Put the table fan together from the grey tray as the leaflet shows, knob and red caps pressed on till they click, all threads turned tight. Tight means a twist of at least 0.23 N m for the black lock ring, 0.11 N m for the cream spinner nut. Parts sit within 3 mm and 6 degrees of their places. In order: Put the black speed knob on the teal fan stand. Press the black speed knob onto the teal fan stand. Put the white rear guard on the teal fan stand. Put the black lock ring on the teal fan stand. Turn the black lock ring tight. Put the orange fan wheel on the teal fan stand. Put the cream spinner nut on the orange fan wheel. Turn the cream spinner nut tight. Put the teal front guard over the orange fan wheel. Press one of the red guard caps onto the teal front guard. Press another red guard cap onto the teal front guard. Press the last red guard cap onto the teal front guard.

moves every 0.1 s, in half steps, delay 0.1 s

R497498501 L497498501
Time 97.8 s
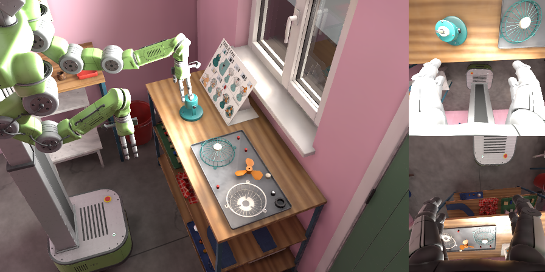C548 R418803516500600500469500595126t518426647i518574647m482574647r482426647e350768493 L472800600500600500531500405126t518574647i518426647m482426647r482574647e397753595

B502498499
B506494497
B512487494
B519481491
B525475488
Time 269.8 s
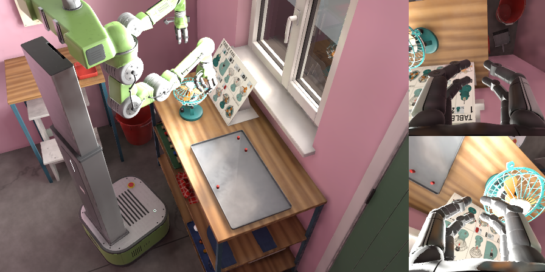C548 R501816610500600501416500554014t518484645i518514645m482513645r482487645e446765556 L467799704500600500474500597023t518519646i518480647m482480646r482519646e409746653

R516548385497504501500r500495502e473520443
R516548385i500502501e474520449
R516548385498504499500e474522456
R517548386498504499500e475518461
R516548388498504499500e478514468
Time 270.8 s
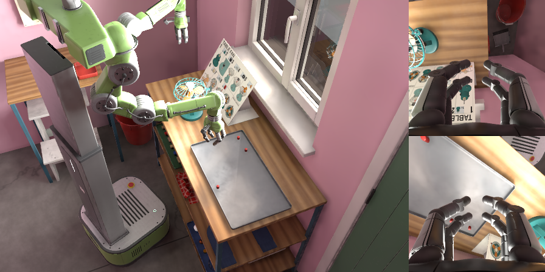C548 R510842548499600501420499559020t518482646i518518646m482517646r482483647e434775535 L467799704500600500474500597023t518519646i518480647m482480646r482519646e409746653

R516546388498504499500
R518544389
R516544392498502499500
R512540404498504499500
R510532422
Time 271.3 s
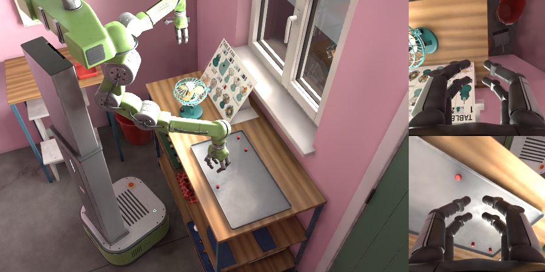C548 R515855519499600501421499562021t518482646i518518646m482517646r482483647e440778530 L467799704500600500474500597023t518519646i518480647m482480646r482519646e409746653

R508522445
R504512466497502498500
R501504484
R499500494
hold
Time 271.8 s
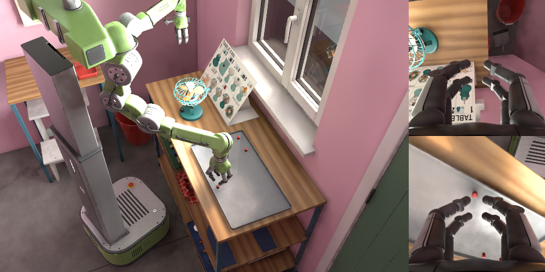C548 R516858510500600500422500563021t518482646i518518646m482517646r482483647e442779528 L467799704500600500474500597023t518519646i518480647m482480646r482519646e409746653

hold
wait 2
R499498502
R498498503
hold
hold
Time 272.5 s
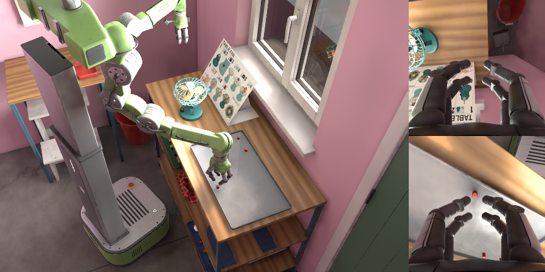C548 R516858511500600500422500563021t518482646i518518646m482517646r482483647e442779528 L467799704500600500474500597023t518519646i518480647m482480646r482519646e409746653

hold
R503510499
R504522501
R503532499
R500538500
R500532500
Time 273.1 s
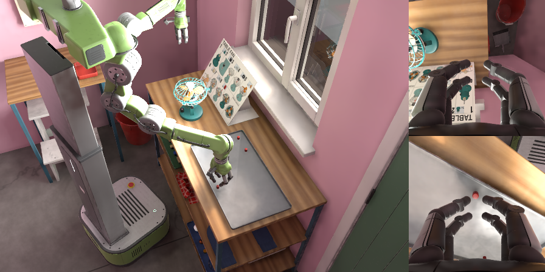C548 R517864511500600500422500563021t518482646i518518646m482517646r482483647e445781528 L467799704500600500474500597023t518519646i518480647m482480646r482519646e409746653

R498520499
R496510499
hold
R497498501
Rt500502500i500498500m500498500r500503500
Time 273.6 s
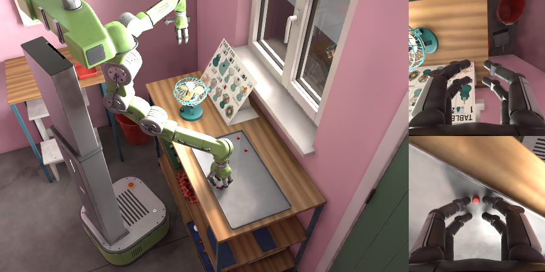C548 R517868511500600500422500563021t518482646i518518646m482517646r482483647e445782528 L467799704500600500474500597023t518519646i518480647m482480646r482519646e409746653

Rt500505500i500495500m500496500r500505500
hold
Rt500505500i500495500m500496500r500505500
Rt500505500i500495500m500496500r500505500
Rt500499500i500500499m500496500r500505500
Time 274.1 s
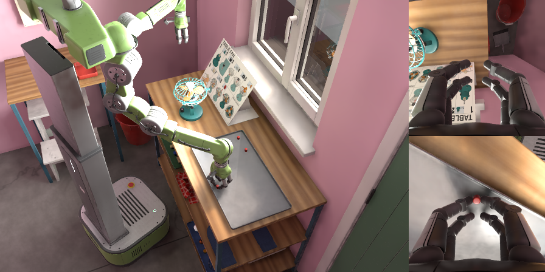C548 R517868511500600500422500563011t518487647i518514647m482513646r482489647e445782528 L467799704500600500474500597023t518519646i518480647m482480646r482519646e409746653

Rt500499500m500496501r500505500
Ri500500499m500496500r500505500
Rm500495500r500504500
Rt500502499m500498499r500502499
Rt500506498i500493498m500493497r500507497
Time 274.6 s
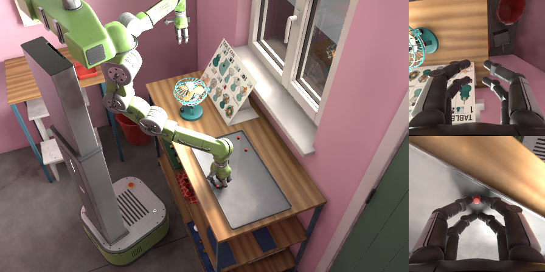C548 R517868511500600500422500563013t518486647i518515646m482508647r482494647e445782528 L467799704500600500474500597023t518519646i518480647m482480646r482519646e409746653

Rt500510496i500487495m500488494r500512494
Rt500511496i500485494m500485493r500515493
Rr500514493
hold
hold
R497478501
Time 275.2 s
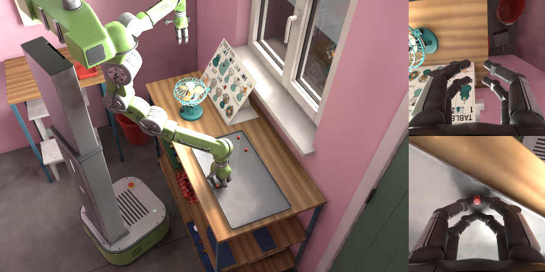C548 R517868511500600500422500563008t518489646i518513646m482507646r482496646e445782528 L467799704500600500474500597023t518519646i518480647m482480646r482519646e409746653

R497456505500494500500
R490438532502466501500
R484428562500436500500
R479424585500414500500
R475424597502400501500
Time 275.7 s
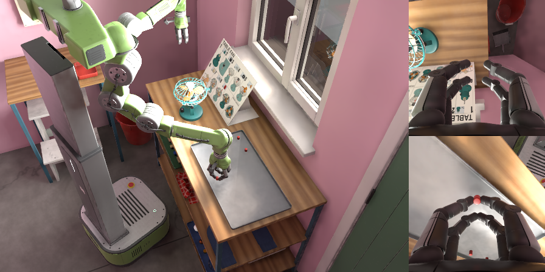C548 R515854520501600500406501534008t518489646i518513646m482507646r482496646e438777532 L467798704500600500474500597023t518519646i518480647m482480646r482519646e409746653

R476424602502394501500
R476424602502394501500
R475426601501394503500e487480513
R472428602501394503500e494498513 Le502498501
R466436603502394501500e495498511
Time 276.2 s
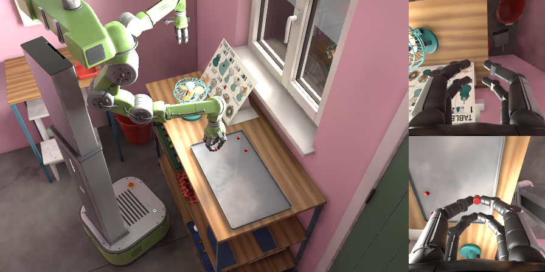C548 R509835545501600499415500448008t518489646i518513646m482507646r482496646e432772535 L467799704500600500474500597023t518519646i518480647m482480646r482519646e409746653

R457446602502392501500e495496511
R447456602502392501500
R498498499500500500500
hold
hold
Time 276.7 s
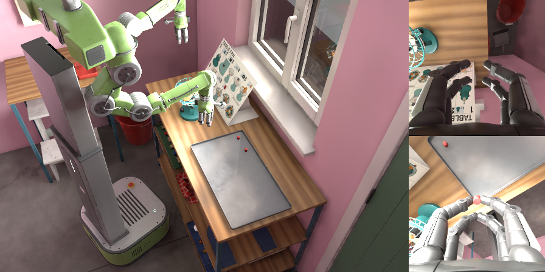C548 R503825562501600499461499408008t518489646i518513646m482507646r482496646e431772536 L466799704500600500474500597023t518519646i518480647m482480646r482519646e409746653

hold
hold
R498498503500498500500
R502494518500488500500
R510488536502476501500
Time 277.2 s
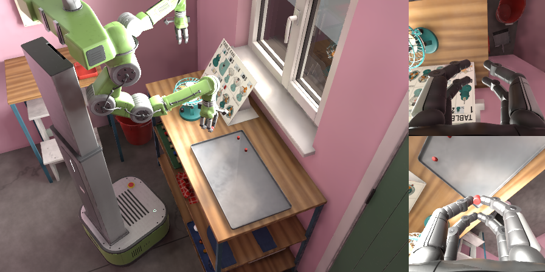C548 R504825563501600499462500408008t518489646i518513646m482507646r482496646e432772537 L467799704500600500474500597023t518519646i518480647m482480646r482519646e409746653

R514482561502458501500
R509478579500440500500
R480482583500426500500e516500526 Le502496501
R446490579502418501500e493506514
R423496574502416501500e477504506
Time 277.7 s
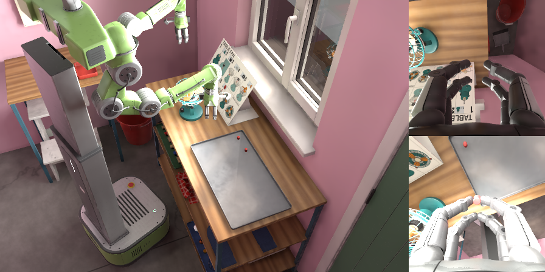C548 R504821582500600499513499401008t518489646i518513646m482507646r482496646e437770542 L467799704500600500474500597023t518519646i518480647m482480646r482519646e409745653

R411498567503418499500e473508501 Le503494502
R407500565502418501500e474506499
R411500563502418501500 Le502502501
R421502560502424501500e487502505 Le503502502
R432502550501434503500
